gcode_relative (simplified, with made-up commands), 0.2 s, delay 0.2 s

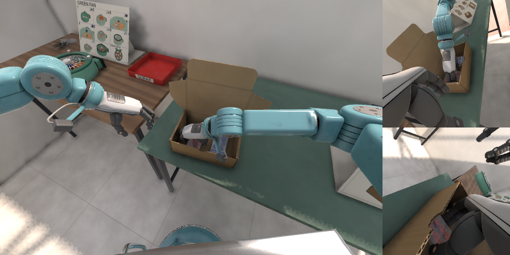R 469 -49 23, 24 -12 -96, 39 92 -1, 53, tips 16 12 124, 20 82 125, 4 78 125. L 446 133 154, -3 -1 -100, -31 95 0, 57, tips 15 -11 125, 21 -83 126, 4 -83 125. Base. Camera 166 -7 513, 60 -6 -80, -9 -100 0

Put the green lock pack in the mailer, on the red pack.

T1 G91 G1 X0.0 Y0.0 Z0.0 A0.0 B0.0 C0.0 S66.8
T1 M100 (thumb) 0.0 1.0 0.1
T2 G91 G1 X0.0 Y0.0 Z0.0 A0.0 B0.0 C0.0 S57.0
